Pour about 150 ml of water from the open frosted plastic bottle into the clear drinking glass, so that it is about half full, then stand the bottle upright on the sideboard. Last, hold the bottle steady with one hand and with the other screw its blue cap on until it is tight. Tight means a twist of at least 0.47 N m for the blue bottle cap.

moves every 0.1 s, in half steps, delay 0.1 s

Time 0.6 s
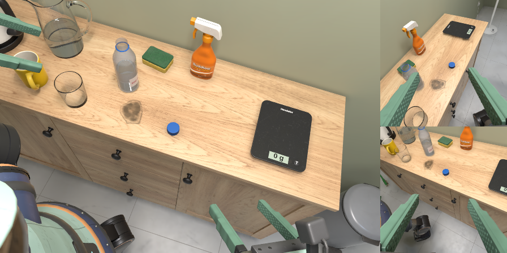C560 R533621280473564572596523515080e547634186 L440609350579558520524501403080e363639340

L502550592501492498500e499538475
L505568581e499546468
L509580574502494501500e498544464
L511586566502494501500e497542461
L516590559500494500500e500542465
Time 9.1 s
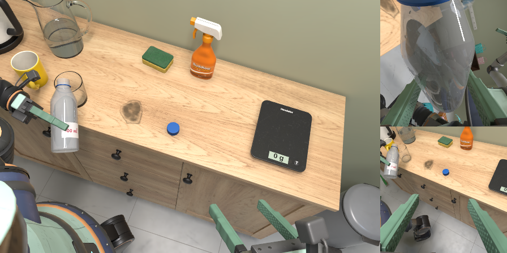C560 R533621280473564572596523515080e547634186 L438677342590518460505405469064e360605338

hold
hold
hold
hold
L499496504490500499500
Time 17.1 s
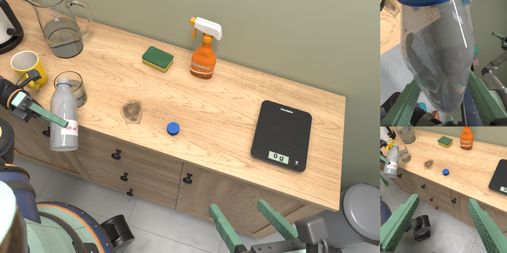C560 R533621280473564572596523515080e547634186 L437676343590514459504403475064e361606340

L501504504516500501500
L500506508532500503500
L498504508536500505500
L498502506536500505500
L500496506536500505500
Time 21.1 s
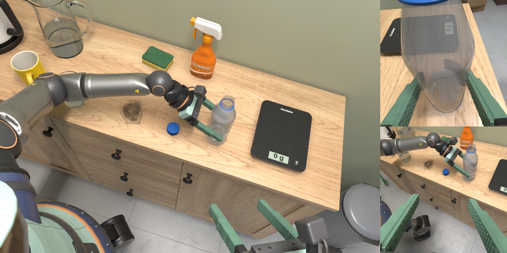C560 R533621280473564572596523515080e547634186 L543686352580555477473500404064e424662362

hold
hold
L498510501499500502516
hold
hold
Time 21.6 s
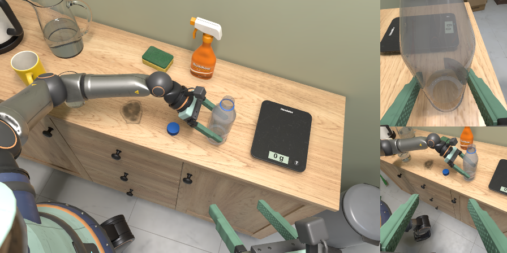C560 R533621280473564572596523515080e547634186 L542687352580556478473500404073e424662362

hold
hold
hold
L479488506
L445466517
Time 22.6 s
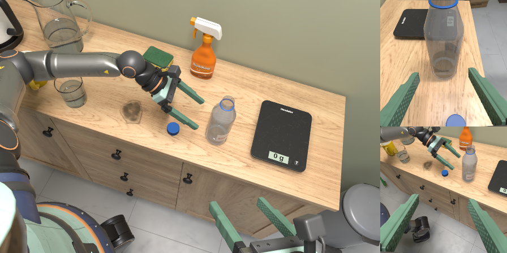C560 R533623282475563573597522515080e547635187 L522676357575563480481491402080e407649368

R511556583511506491500 L475508499474460551500
R511554581511506491500 L475508499479456548500
R511552581511506491500 L474508496482454547500
R513552581511506491500 L474508496484452547500
R511554581511506491500 L473506498488450547500
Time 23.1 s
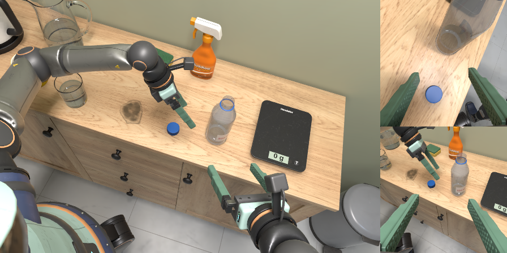C560 R536638305483558580599512512080e546643197 L515678357547588488529472408080e418647370

R511554581511506491500 L473506498493448546500
R511554581509508490500 L471506498495448544500
R511554581509508490500 L472504496500446542500e556478500
R511552581511506491500 L471504498504446541500e551460505
R509540561511504493500 L477502499505458533500e536464505
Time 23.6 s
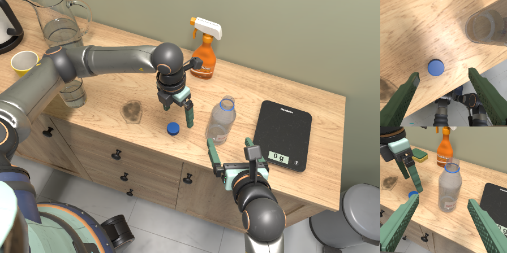C560 R538653327493552585600503507080e541651210 L507680356511599498577490437080e434646370

R506520529 L490500499504480516500
hold
R500500500
hold
R501520511 L500524500498500499495e491498503
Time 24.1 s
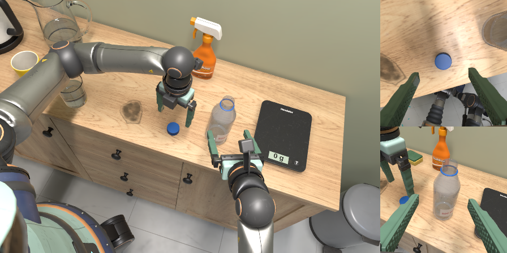C560 R539657333495549587600500506080e539655214 L505680356500600501585501448080e440641370

R504554528500502500500 L496564499e480506502
R504578543 L496582501500500500495e479516500
R503584547 L498572499500500500495
R502580549 L500552500501500498495
R502576555 L500538500501500498495
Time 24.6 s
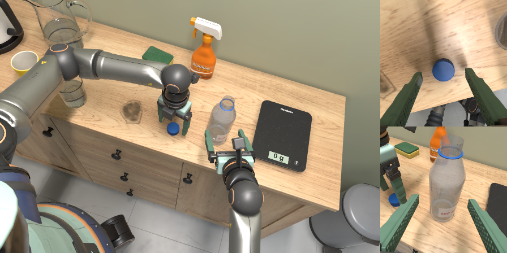C560 R540674342496549587600500505080e534659220 L505695356500600500586500448068e436643370

R500564556500502500500 L499526502500500500495
R498548549 L500510500500500500495
R497534543 L500502500500500500496
R500524535500500500500
R499516523 L500500500
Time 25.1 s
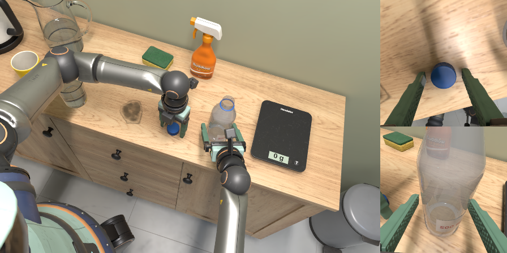C560 R540688356496549587600500504080e527661233 L505700356500600500586500448058e436645369

R502506509
hold
hold
hold
R500500500500500500495 L500500500500500500495
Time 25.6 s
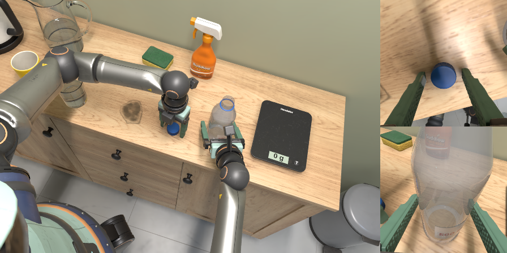C560 R540690358496549587600500504080e525660236 L505700356500600500586500448058e436645369

hold
L500500500500500500495
R500500500500500500495
L500500500500500500495
R500500500500500500495
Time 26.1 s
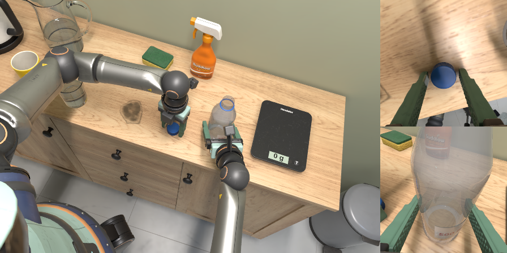C560 R540690358496549587600500504070e525660236 L505700356500600500586500448045e436645369

L500500500500500500495
R498500499500500500495
L500500500500500500495
R500500500500500500495
L500500500500500500495
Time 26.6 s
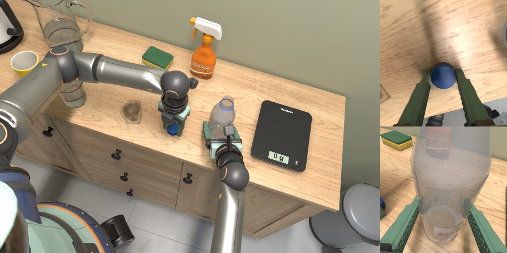C560 R540690357496549587600500504066e525660236 L505700356500600500586500448038e436645369

hold
hold
hold
L500458500500476500500
L500416500500452500500
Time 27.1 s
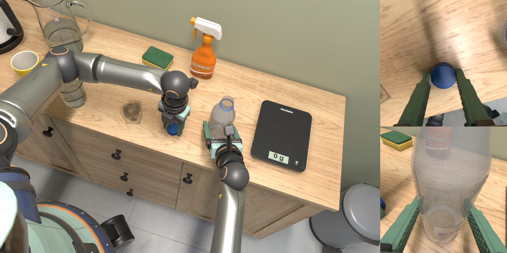C560 R540690358496549587600500504066e525660236 L505699356500600500587500450038e436645369

L500396500500442500500e514458510
L502392501500438500500e515442513
L515396500500434500500e526428510
L530404498500430500500e539424503
L539412495500430500500e547424495
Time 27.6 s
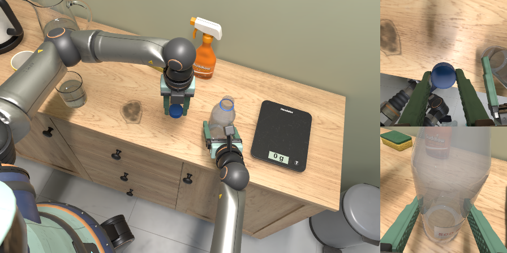C560 R540690358496549587600500504066e525660236 L507671356500600500600500505038e440633372

Re501500498 L543414496500428500500e545422490
L547416497501428498500e540418485
L549418496501430498500e542418477
L562434496501430498500e554424466
L577458494502432499500e564430453
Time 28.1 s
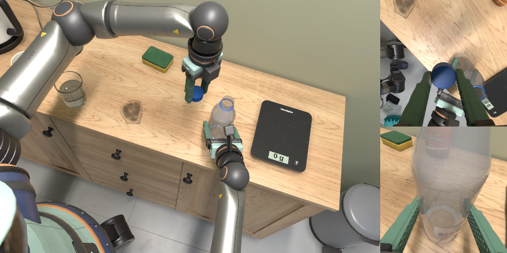C560 R540690358496549587600500504066e525660236 L519649354500600499575500566038e452611369

L594480493502436499500e577448439
L596496493501444498500e580476434
L562504496501466498500
L523506499
hold
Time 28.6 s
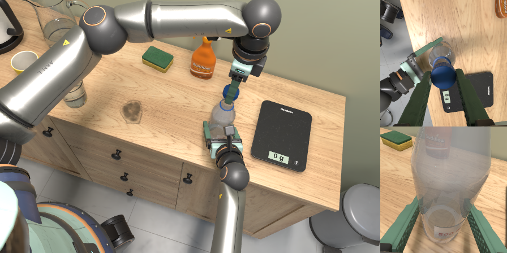C560 R540690358496549587600500504066e525660236 L540645353500600500538500593038e470600354

hold
hold
hold
L497510497500500500492
L493520494
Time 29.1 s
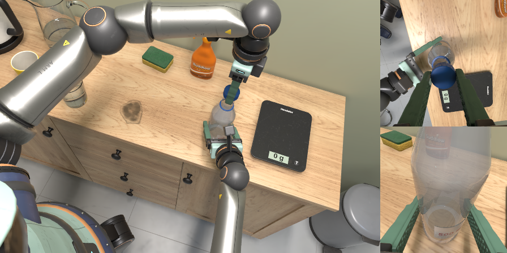C560 R540690358496549587600500504066e525660236 L540646353500600500538500593038e470600354

L495524496
L498524499
L501524498
L501524498
L500518500
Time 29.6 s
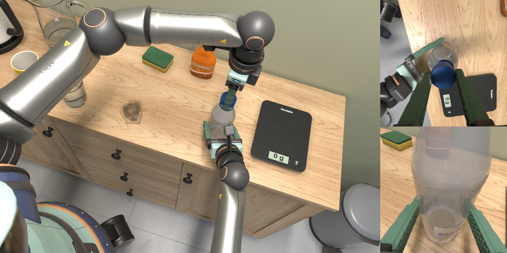C560 R540690358496549587600500504066e525660236 L539652352500600500538500593038e469603356

L499510502500508500500
L499504502500544500500
L499504502502584501500
L499504502501604502500
L499504502501608502500
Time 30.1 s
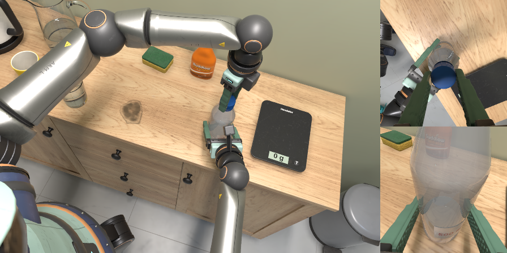C560 R540690358496549587600500504066e525660236 L539654352500600499572500569038e469605357

L499504502501608502500
L498504501501608502500
L498504501501608502500
L498504501501610502500
L498504501501610502500
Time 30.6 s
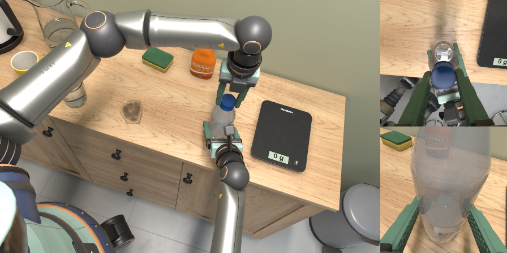C560 R540690358496549587600500504066e525660236 L538654352500600500597500477038e469606357

L498504501501608502500
L499504502501608504500
L499504502501610504500
L499504502501610504500
L498504501501608504500
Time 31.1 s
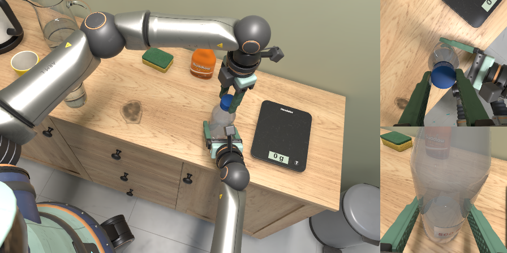C560 R540690358496549587600501504066e525660236 L538654352501600500532499405038e469607358

L499504502501608504500
L499504504501608504500
L499506504501608502500
L499506502501610502500
L499504502503608505500
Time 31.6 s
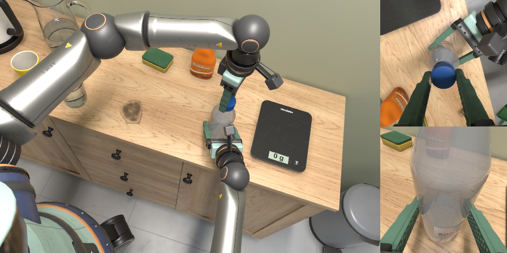C560 R540690357496549587600500504066e525660236 L538654352501600499438500422038e468608358

L501504502503608505500
L501504502501610502500
L499504502501610502500
L500504500501608502500
L502504501503608503500
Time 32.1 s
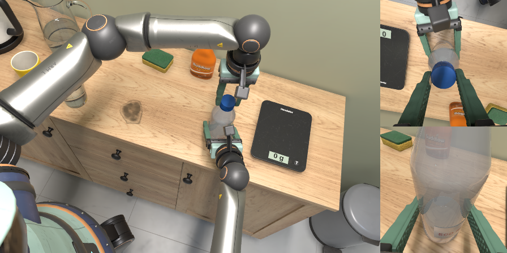C560 R540690358497549587600500504066e525660236 L539654352501600499400501510038e469608358

R498500499500498500505 L500504500503612505500
R498500499499498502505 L500504500501606504500
L498504499501570502500
L498504499501530502500
hold
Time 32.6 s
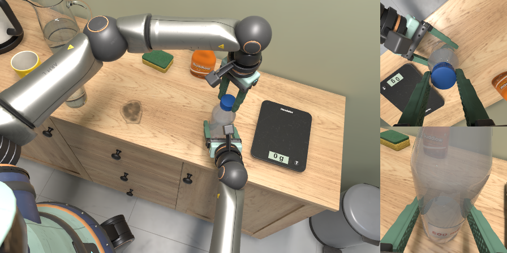C560 R541690358499550587600499502065e525660236 L539654352501600500435500576038e469609357

hold
hold
hold
R496500499502494501515 L498504499499506502517
hold
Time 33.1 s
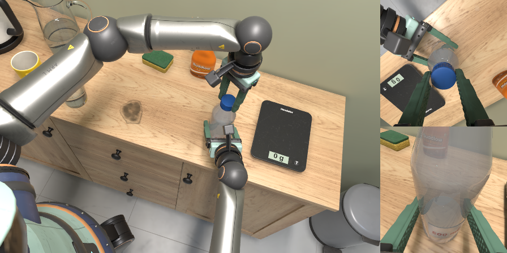C560 R541690358499550587600500502065e525660236 L539654352501600500435500576037e470609357

hold
hold
hold
L500498500
hold
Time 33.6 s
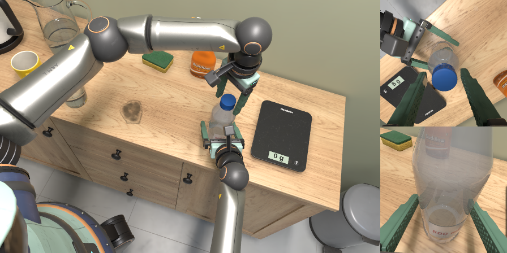C560 R540690358496549587600500504080e525660236 L539655352500600500437500578054e470609357

hold
R501490484 L498480499
R503476457 L494446498
R504464437 L478430489
R503458428 L456438480e464458516
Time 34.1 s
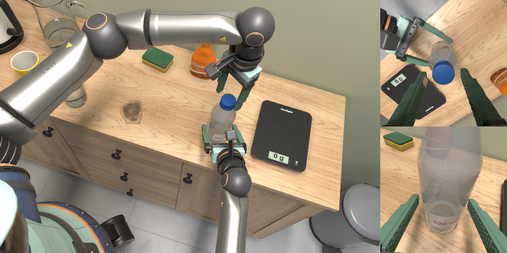C560 R541686351496549587600500504080e527661231 L538647352500600500438500578054e470606357

R502458425 L439452475e444452525
R502456423 L430458470e440458526
R501466440 L445470475e454478520
R500484473 L472488488e481492509
R501498496
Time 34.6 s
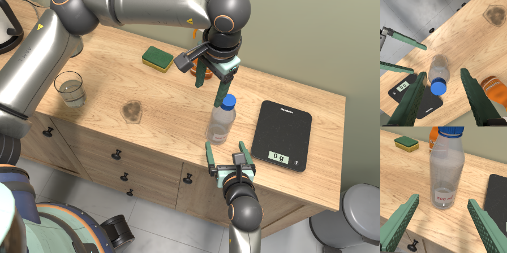C560 R541676334497549587600500504080e535662213 L523636345500600501438500578054e458596362

hold
L500500500
hold
hold
hold
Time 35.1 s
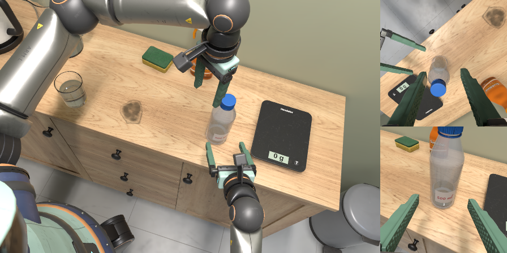C560 R541676334496549587600500504080e535662212 L523636345500600500438500578054e457596362

hold
hold
hold
hold
hold
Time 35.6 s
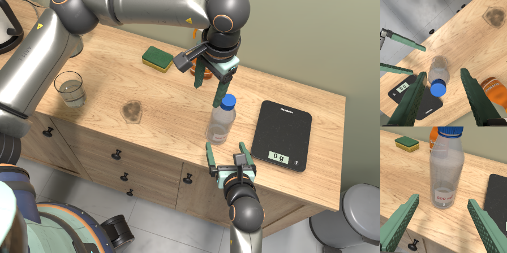C560 R541676334496549587600500504080e535662212 L523636345500600500438500578054e457596362

hold
hold
hold
hold
hold
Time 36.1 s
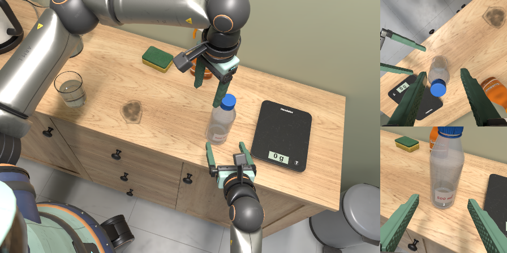C560 R541676334496549587600500504080e535662212 L523636345500600500438500578054e457596362

done
